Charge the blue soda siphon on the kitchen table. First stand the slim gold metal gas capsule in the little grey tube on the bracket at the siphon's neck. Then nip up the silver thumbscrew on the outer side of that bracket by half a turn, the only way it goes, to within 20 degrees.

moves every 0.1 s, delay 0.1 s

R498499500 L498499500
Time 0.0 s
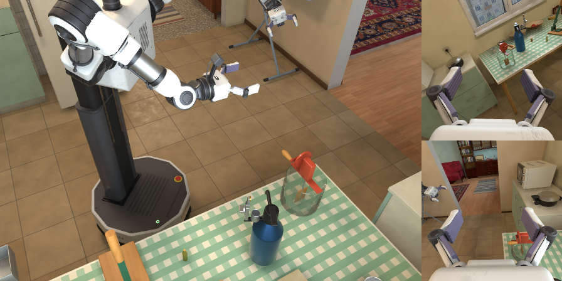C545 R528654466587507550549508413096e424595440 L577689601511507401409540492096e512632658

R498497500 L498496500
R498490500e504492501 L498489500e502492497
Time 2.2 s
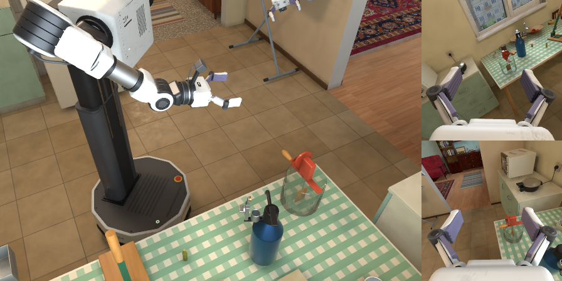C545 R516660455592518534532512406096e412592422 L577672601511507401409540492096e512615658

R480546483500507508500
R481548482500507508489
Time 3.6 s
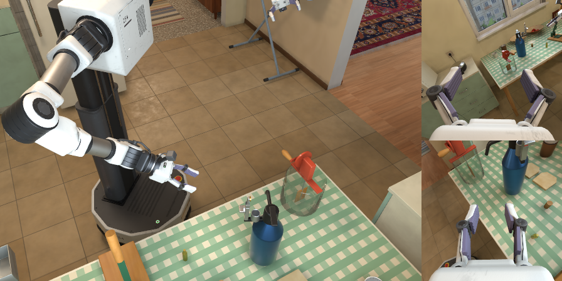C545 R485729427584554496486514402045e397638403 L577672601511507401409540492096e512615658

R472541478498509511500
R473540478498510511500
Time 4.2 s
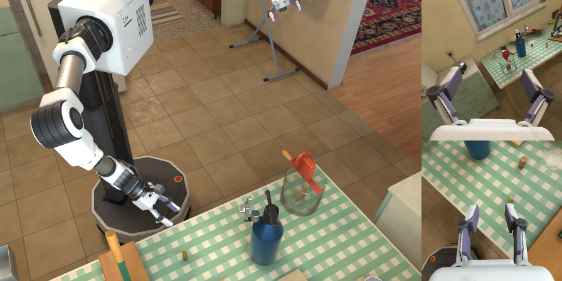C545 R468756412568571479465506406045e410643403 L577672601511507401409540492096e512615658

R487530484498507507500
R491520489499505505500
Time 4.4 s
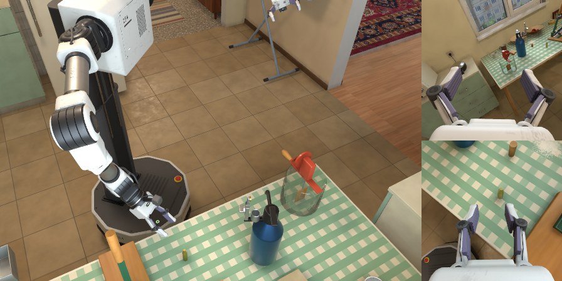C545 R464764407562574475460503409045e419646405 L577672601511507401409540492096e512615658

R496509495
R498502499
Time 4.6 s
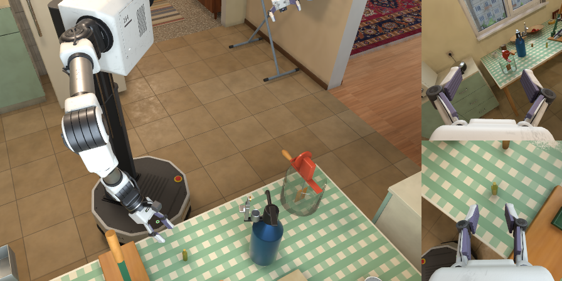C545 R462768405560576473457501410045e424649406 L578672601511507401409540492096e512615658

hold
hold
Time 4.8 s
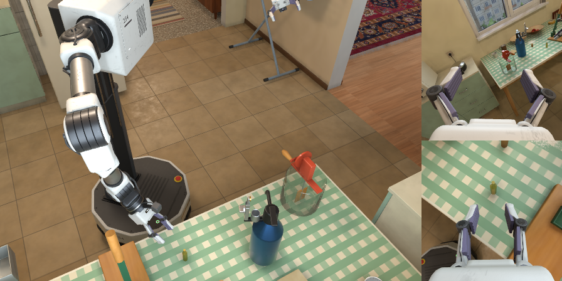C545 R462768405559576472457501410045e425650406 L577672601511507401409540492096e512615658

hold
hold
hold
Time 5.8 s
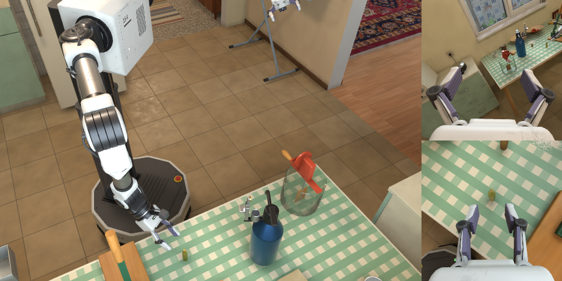C545 R469774401558576472456500410045e435653410 L577672601511507401409540492096e512615658

R523520490500500500485
R516514493
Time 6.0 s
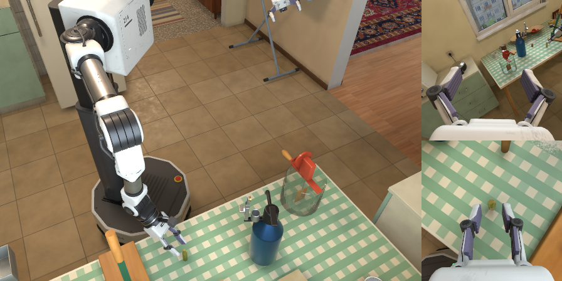C545 R475779398558576472457500410033e443658414 L578672601511507401409540492096e512615658

R511509495
R505504497
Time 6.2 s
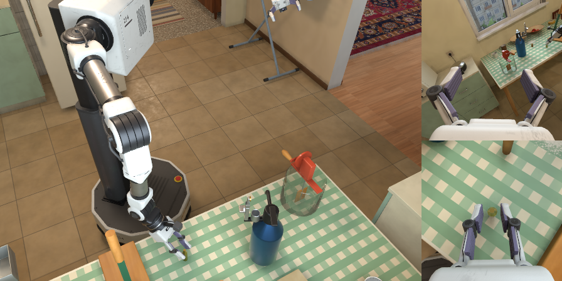C545 R479782396559576472457500410030e448663418 L577672601511507401409540492096e512615658

R501501499
hold
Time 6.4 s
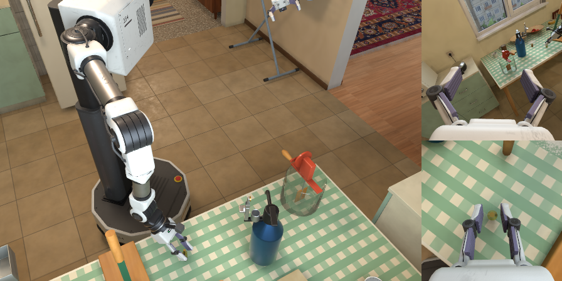C545 R479783396558576472456500410030e448663418 L577672601511507401409540492096e512615658

R499499500500500500470
hold
hold
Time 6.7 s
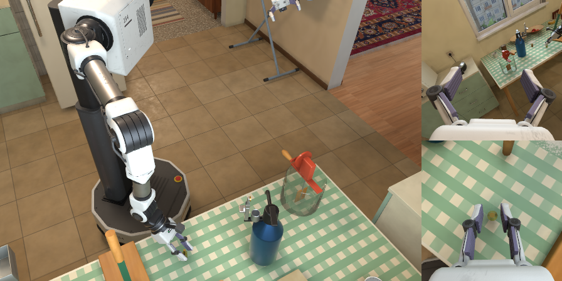C545 R479783396558576472456500410030e448663418 L577672601511507401409540492096e512615658

hold
hold
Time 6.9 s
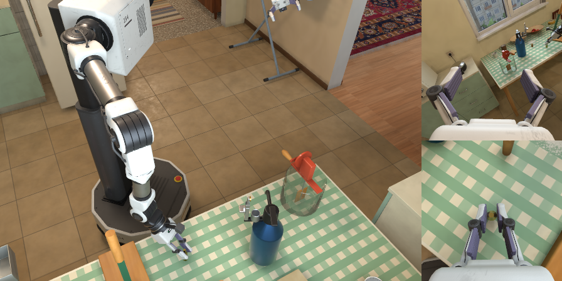C545 R479783396558576472457500410016e448663418 L577672601511507401409540492096e512615658

hold
R499489499500499501500
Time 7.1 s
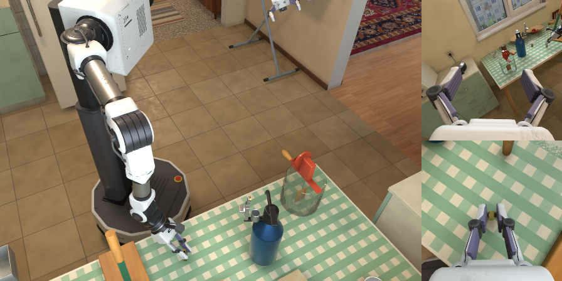C545 R479783396558576472456500410016e448663418 L577672601511507401409540492096e512615658

R500477498501497501500
R500464498504495500500
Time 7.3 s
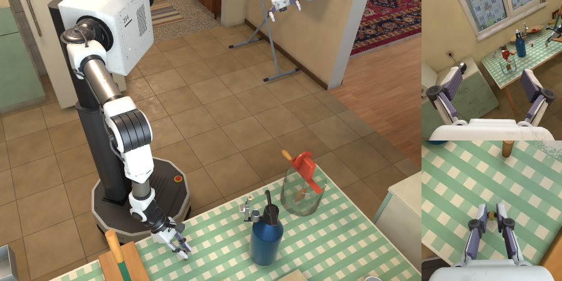C545 R480780396558577472457500410016e448661417 L577672601511507401409540492096e512615658

R501455499505494499500
R503449499505492497500
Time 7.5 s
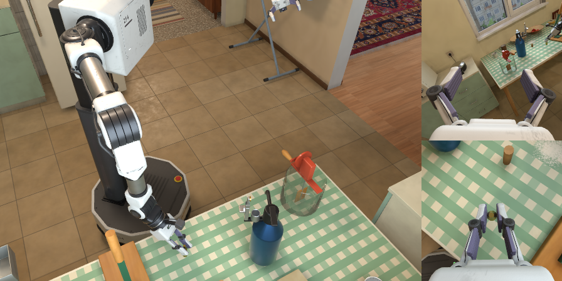C545 R480769395559578478462503408016e438649411 L577672601511507401409540492096e512615658

R507447499505490495500
R512447498504489493500
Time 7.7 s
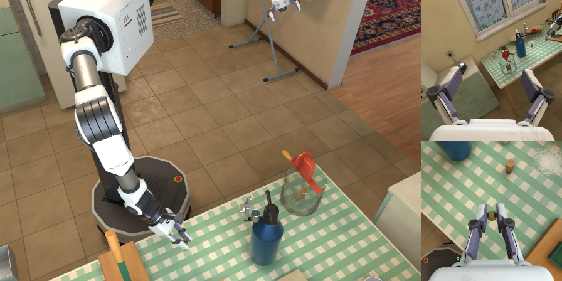C545 R481761395562577483466506406016e433645409 L577672601511507401409540492096e512615658

R517448497503489492500
R523450496501490491500
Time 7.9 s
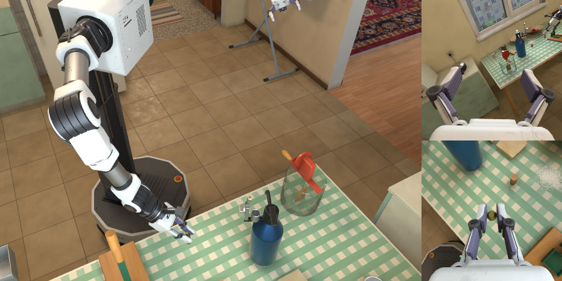C545 R485748394568573492476511403016e417636405 L577672601511507401409540492096e512615658

R527451496500491491500
R530452497499491491500
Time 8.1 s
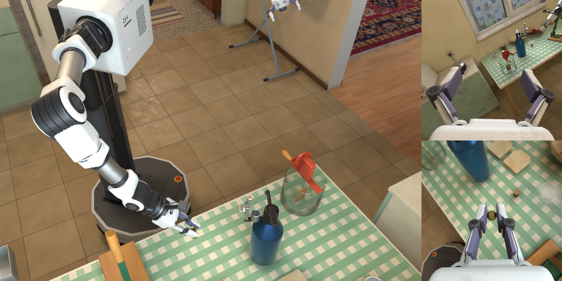C545 R491738393573569496483512402016e412633405 L577672601511507401409540492096e512615658

R531455498499492493500
R533456499499493495500
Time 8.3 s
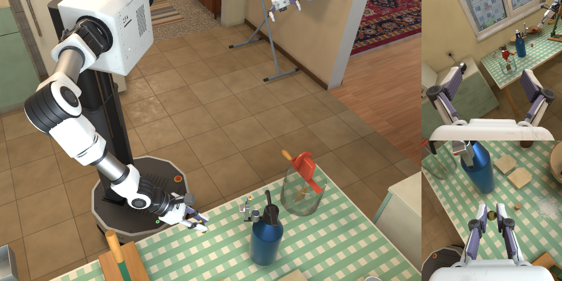C545 R496731392575566499489512401016e411631405 L577672601511507401409540492096e512615658

R534457501499493497500
R534457504499493499500
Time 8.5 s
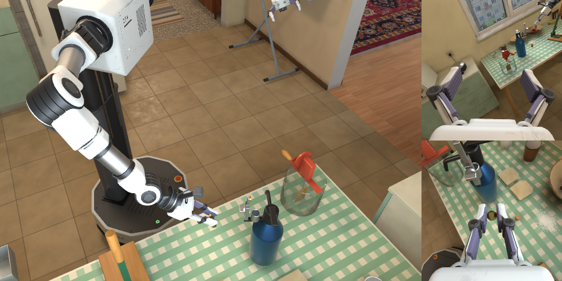C545 R503722392577564503494511401016e413627406 L577672601511507401409540492096e512615658

R534458506498494501500
R534460509498495504500
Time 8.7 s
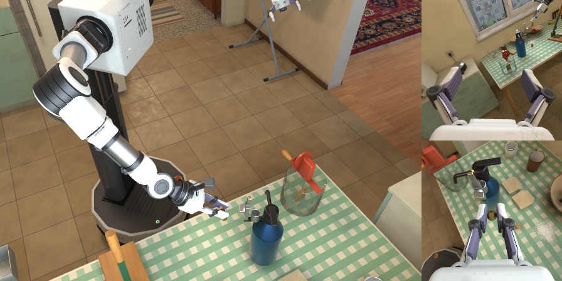C545 R511713393577564506499511401016e418621408 L577672601511507401409540492096e512615658

R534462513497497506500
R534467515495499508500
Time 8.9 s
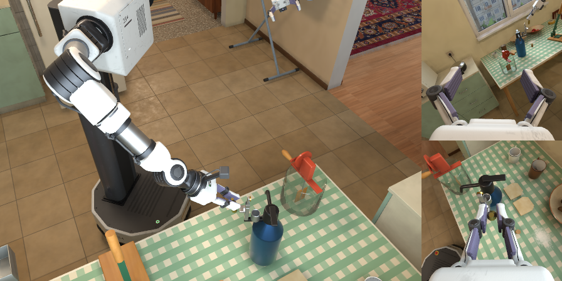C545 R518705395574567507502509400016e424615412 L577672601511507401409540492096e512615658

R532473515494501509500
R525481512494502507500
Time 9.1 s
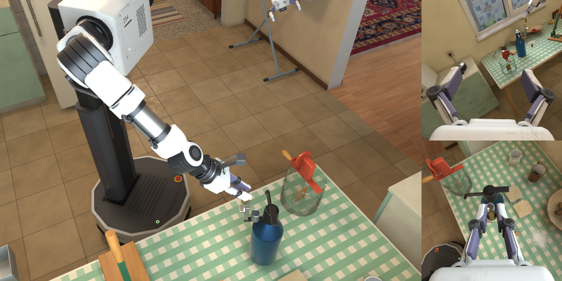C545 R526699398570572505502505400016e431608418 L577672601511507401409540492096e512615658

R517488509496502504500
R507494504498501502500
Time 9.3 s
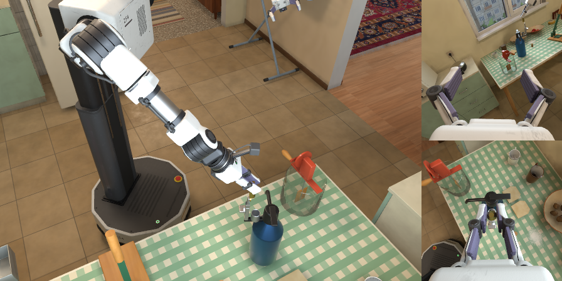C545 R531695401566575501500500400016e438604424 L578672601511507401409540492096e512615658

L497498499
hold
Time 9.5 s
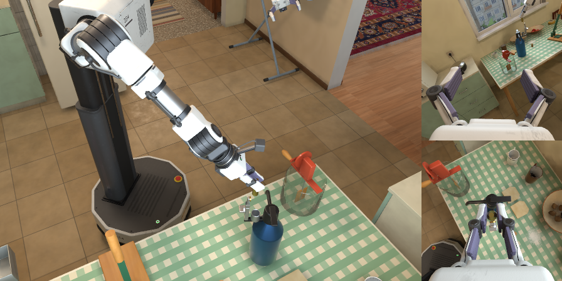C545 R533695401565576499500499400016e441602426 L577672601511507401409540492096e512615658

hold
hold
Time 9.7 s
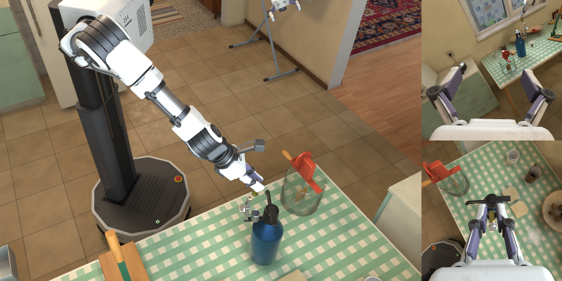C545 R532695401565576500500500400016e441603426 L577672601511507401409540492096e512615658

R499499501
hold
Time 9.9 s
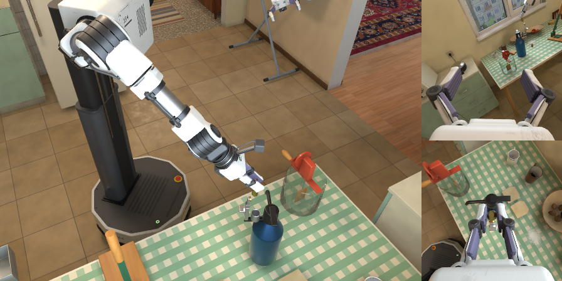C545 R532695401565576500500500400016e441603426 L577672601511507401409540492096e512615658

R498499501
hold
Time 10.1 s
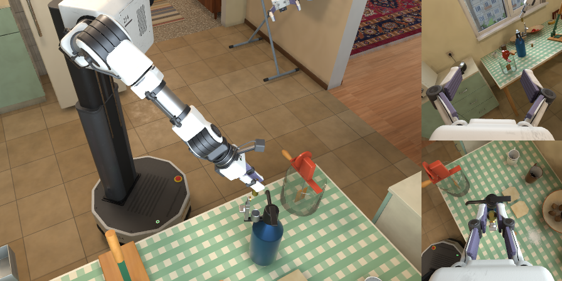C545 R533695401565576500500500400016e441602426 L577672601511507401409540492096e512615658

hold
hold
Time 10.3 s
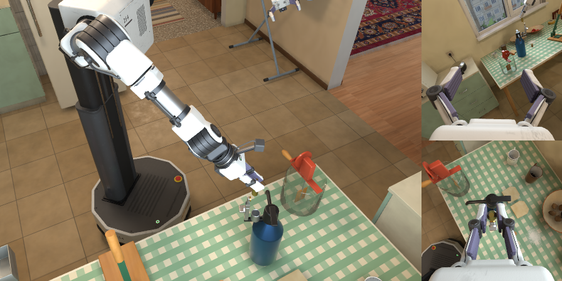C545 R532695401565576500500500400016e441602426 L577672601511507401409540492096e512615658

hold
R504507501
R508517501
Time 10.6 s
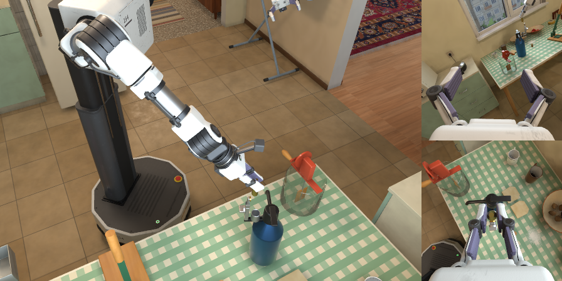C545 R533695401565576500500500400016e442603426 L577672601511507401409540492096e512615658

R507531500
R503541500500499500500
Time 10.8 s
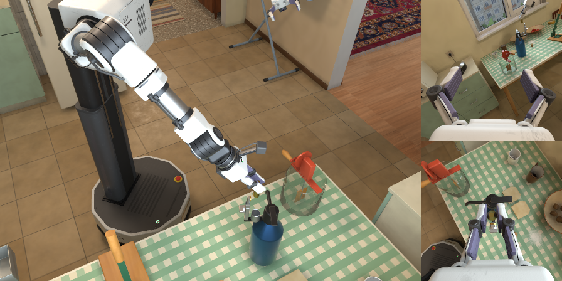C545 R534698401565576500500500400016e445605427 L577672601511507401409540492096e512615658

R500543499
R498536500500500499500
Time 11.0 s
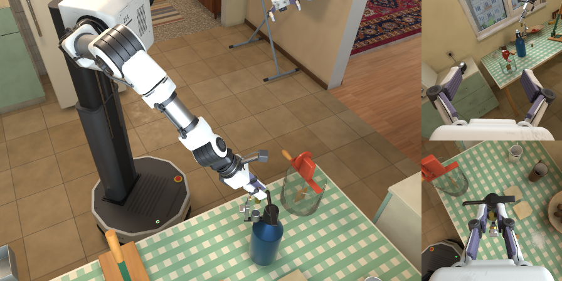C545 R536709401564576501501500400016e451613427 L578672601511507401409540492096e512615658

R497527500
R497520501
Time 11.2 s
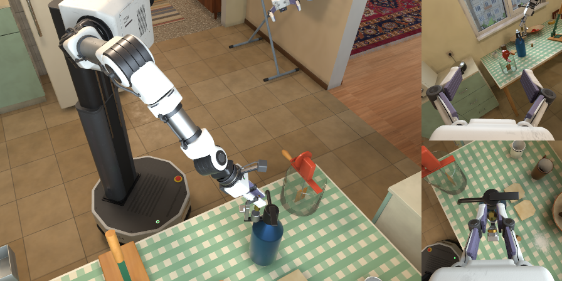C545 R536715401565576501501500400016e452615427 L578672601511507401409540492096e512615658

R498516501
R499514501
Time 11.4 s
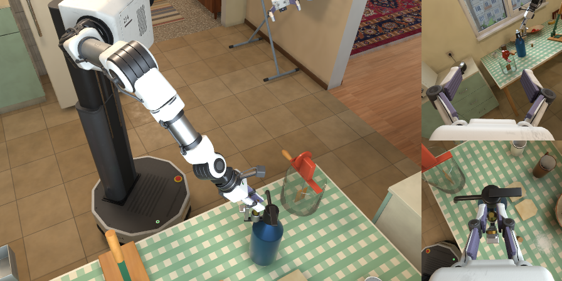C545 R535720401565576501501500400016e454619427 L577672601511507401409540492096e512615658

R498512501
R498510501
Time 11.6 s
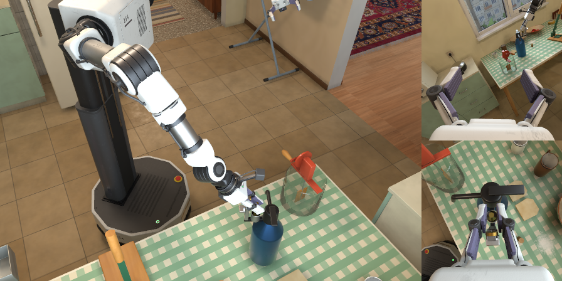C545 R536723401565576501501500400016e456621427 L577672601511507401409540492096e512615658

R498506500
hold
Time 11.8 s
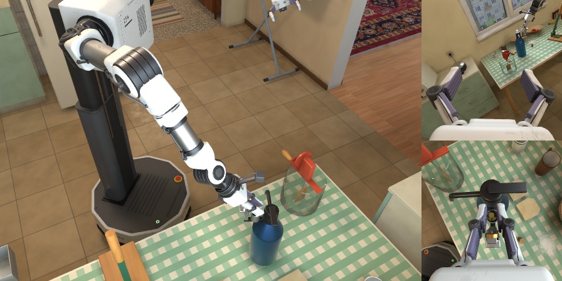C545 R536725401565576501501500400016e456623427 L577672601511507401409540492096e512615658

hold
R498501500500500500516
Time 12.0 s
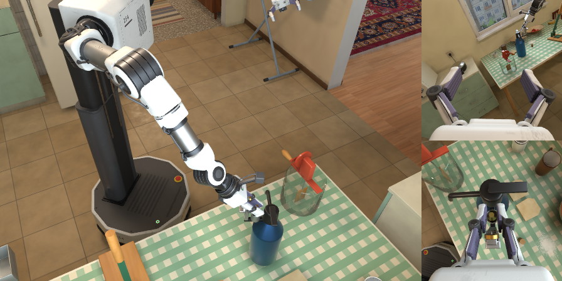C545 R536726401565576501501500400016e457623427 L577672601511507401409540492096e512615658

hold
hold
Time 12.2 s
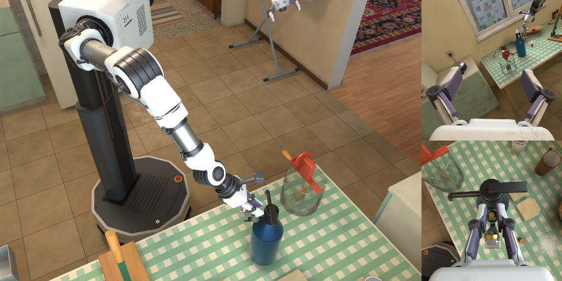C545 R535726401565576501501500400018e457623427 L577672601511507401409540492096e512615658

hold
R494495501
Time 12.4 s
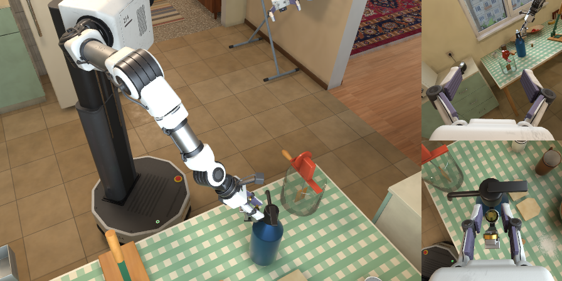C545 R536726401565576501501500400032e457624427 L577672601511507401409540492096e512615658

R485488501
R474482501499499499500
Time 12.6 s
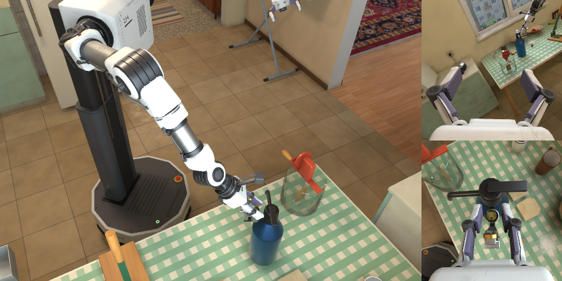C545 R534725401565576501501500400032e454621425 L577672601511507401409540492096e512615658

R463480500498498498500
R464484500496495497500
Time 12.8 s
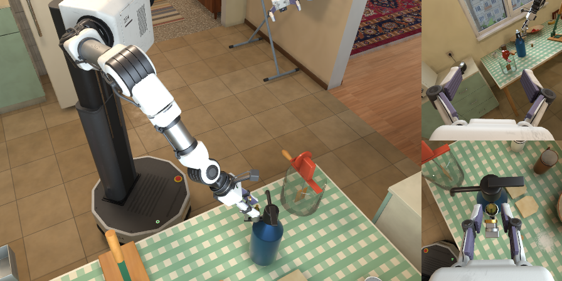C545 R530722401566575500501499400032e450619424 L578672601511507401409540492096e512615658

R475492501492491494500
R486498502489489492500
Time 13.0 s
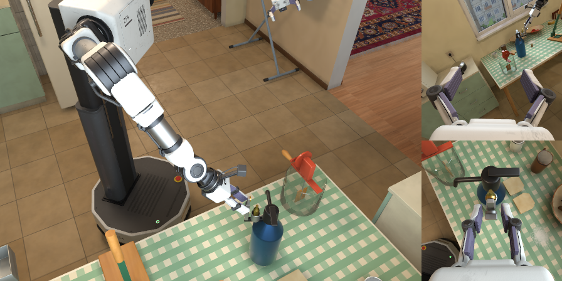C545 R523718401567574500504497400032e441615419 L577672601511507401409540492096e512615658

R491501502488488491500
R493500501488488490500
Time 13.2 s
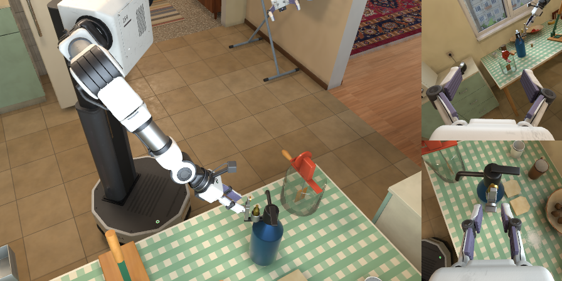C545 R519718401571570500512488401032e436616417 L577671601511507401409540492096e512615658

R493500501487489490500
R493501501487490490500
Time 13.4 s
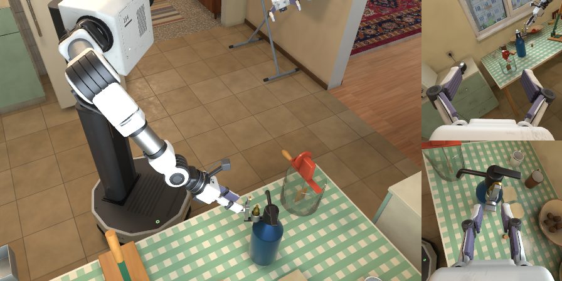C545 R518718401576565501519478404032e433618414 L578672601511507401409540492096e512615658

R493502501487490491500
R494502501486491491500
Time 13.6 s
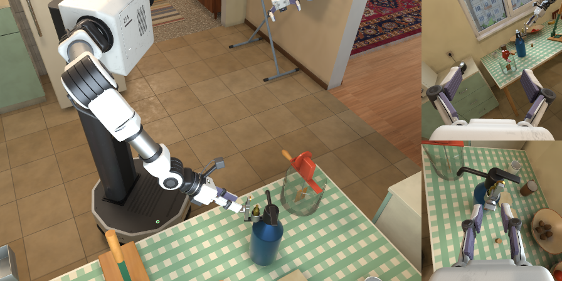C545 R517718401581559500524468408032e431620413 L577672601511507401409540492096e512615658

R495502501486491490500
R496503501486491490500
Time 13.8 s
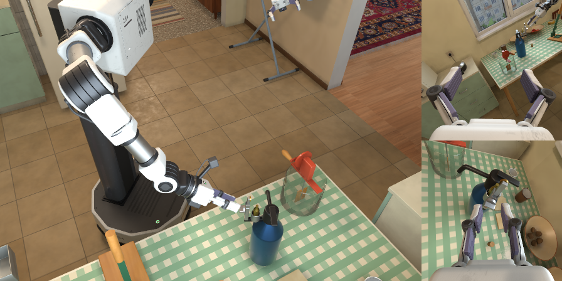C545 R516719401585552500528454416032e430624411 L577672601511507401409540492096e512615658

R496503500485492491500
R496504501485493491500
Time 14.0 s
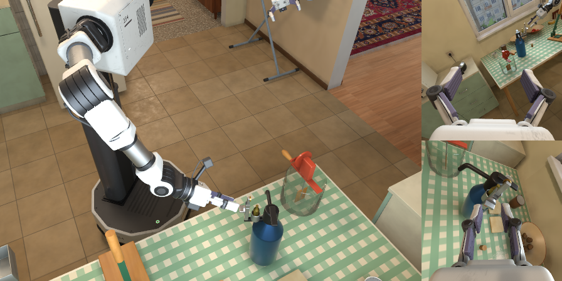C545 R515720401588548501530446421032e430625411 L577672601511507401409540492096e512615658

R496504501485493490500
R497503500485494490500
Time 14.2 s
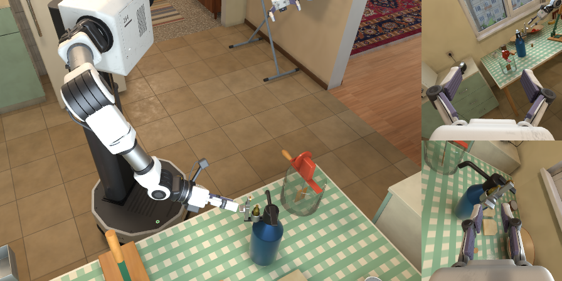C545 R515721401591542500530436430032e430628410 L577672601511507401409540492096e512615658

R497504500484494490500
R498504501484495490500
